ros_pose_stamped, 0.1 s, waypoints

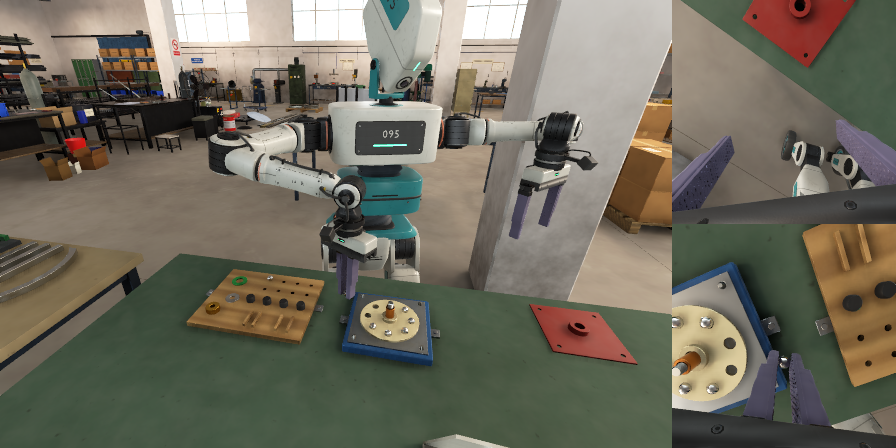R 426 -161 49, -1 -1 -100, -75 -66 1, 15. L 360 340 167, 0 1 -100, 43 -91 -1, 128. Base. Camera 1061 -263 539, -90 10 -43, 11 99 1
right_pose: {position: {x: 0.4263, y: -0.1612, z: 0.0486}, orientation: {x: 0.912, y: -0.409, z: -0.002, w: 0.005}}
right_gripper: {position: 0.0148}
left_pose: {position: {x: 0.3605, y: 0.3398, z: 0.1667}, orientation: {x: -0.976, y: -0.218, z: 0.000, w: 0.003}}
left_gripper: {position: 0.1280}
base: {forward: 0.0000, left: 0.0000, turn_left: 0.000}

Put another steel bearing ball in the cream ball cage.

right_pose: {position: {x: 0.4523, y: -0.1031, z: 0.0490}, orientation: {x: 0.913, y: -0.408, z: 0.000, w: -0.002}}
right_gripper: {position: 0.0128}
left_pose: {position: {x: 0.3602, y: 0.3403, z: 0.1666}, orientation: {x: -0.976, y: -0.218, z: 0.002, w: 0.000}}
